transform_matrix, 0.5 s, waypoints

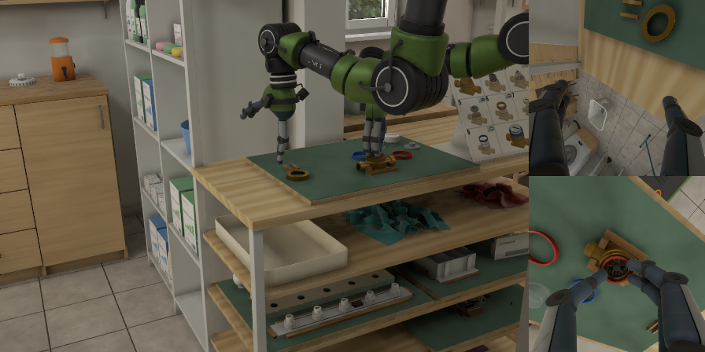R 536 70 930, 0 0 -100, -69 72 0, 27, tips 0 -22 145, 12 22 146, -12 22 147. L 515 386 1010, 53 19 -83, -78 -26 -56, 126, tips 0 75 145, 12 -74 147, -12 -74 147. Base. Camera -697 778 1360, 90 -29 -34, -32 -95 -3
right matrix: -0.722 -0.692 -0.002 0.536 -0.692 0.722 0.001 0.070 0.001 0.002 -1.000 0.930; gripper: 0.027; thumb: 0.000 -0.022 0.145; index: 0.012 0.022 0.146; middle: -0.012 0.022 0.147
left matrix: 0.322 -0.784 0.530 0.515 -0.947 -0.257 0.194 0.386 -0.016 -0.564 -0.825 1.010; gripper: 0.126; thumb: 0.000 0.075 0.145; index: 0.012 -0.074 0.147; middle: -0.012 -0.074 0.147
base: 0.000 0.000 0.000

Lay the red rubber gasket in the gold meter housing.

right matrix: -0.722 -0.692 -0.001 0.537 -0.692 0.722 0.001 0.069 0.000 0.002 -1.000 0.930; gripper: 0.035; thumb: 0.000 -0.026 0.145; index: 0.012 0.025 0.146; middle: -0.012 0.025 0.147
